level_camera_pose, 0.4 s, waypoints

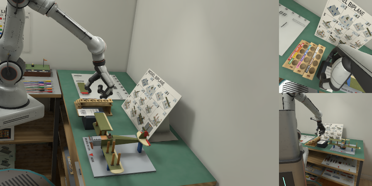R -147 651 1461, -40 92 -4, 90 40 20, 32, tips 22 30 159, 22 104 161, 9 62 106, -14 57 93, -31 56 85. Base. Camera 793, 6 38 92, 99 -16 0
R463663615460592496590540520032t500500500i500500500m500500500r500500500l500500500 B500500500

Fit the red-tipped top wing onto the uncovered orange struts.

R452666650469594489593533514033m500500499r500499499l501500499
